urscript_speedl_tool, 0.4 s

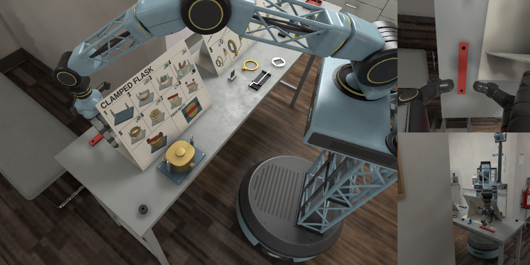R -375 864 622, 4 100 -3, 78 -5 -62, 38, tips 0 -32 158, 30 125 157, 0 29 160, -30 125 157. Base. Camera 924, 0 83 56, 100 0 0

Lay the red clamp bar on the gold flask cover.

speedl(in_tool([0.006, -0.002, 0.024, 0.00, 0.00, 0.00]), a=5)
rq_move(191)
set_thumb([0.000, 0.000, 0.000])
set_index([0.000, 0.000, 0.000])
set_middle([0.000, 0.000, 0.000])
set_ring([0.000, 0.000, 0.000])
set_base([0.000, 0.000, 0.000])
